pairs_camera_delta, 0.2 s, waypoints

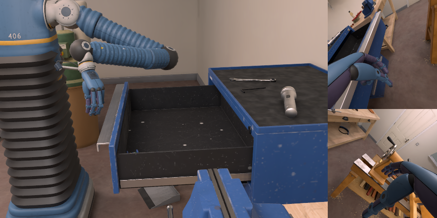R -628 -111 793, 3 94 34, 5 34 -94, 116, tips 15 -27 139, 23 111 142, 6 111 142, -11 111 137. L -281 7 1236, -10 94 33, -68 -31 67, 22, tips 15 -23 144, 23 -59 142, 6 -60 142, -9 -32 70. Camera 492, -4 -94 -34

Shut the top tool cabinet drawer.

R: position x=+0 y=+0 z=+0 rotation rx=+0.0 ry=+0.0 rz=+0.0 | L: position x=+30 y=-2 z=+1 rotation rx=-0.1 ry=+0.0 rz=+0.0 grip=-1 thumb thumb_x=+0 thumb_y=+0 thumb_z=+0 index index_x=+0 index_y=+1 index_z=+0 middle middle_x=+0 middle_y=+0 middle_z=+0 ring ring_x=+0 ring_y=+0 ring_z=+0
